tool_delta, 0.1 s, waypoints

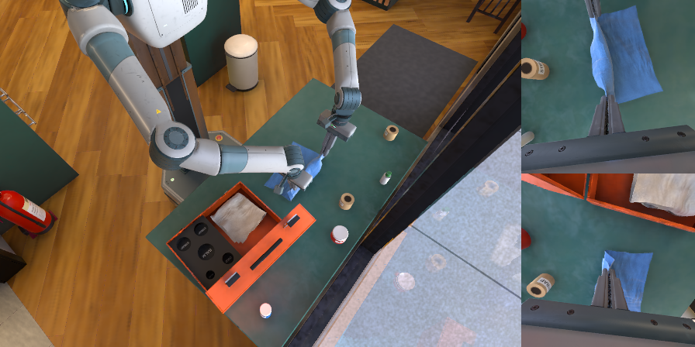R 112 1033 533, 13 98 17, -77 -1 64, 3. L 239 1034 682, -15 98 -16, -76 -1 65, 3. Base. Camera 1103, -1 87 49, 100 1 0

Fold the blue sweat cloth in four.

R506472529501500500503 L494472524501500500503 B500500500
